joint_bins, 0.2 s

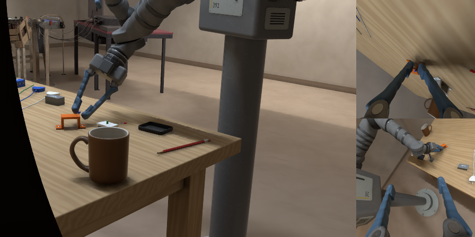R joints 34 51 1 120 -106 122 -42, 398 -223 1139, 1 80 -60, 84 -33 -43, 124. L joints 98 12 -133 94 -151 69 -41, 651 96 838, 63 14 -76, -63 66 -40, 14. Camera 1085 1230 1169, -53 -80 -27, -84 54 5

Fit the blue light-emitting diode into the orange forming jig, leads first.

128 128 128 128 128 128 128 255 128 128 128 128 128 128 128 29
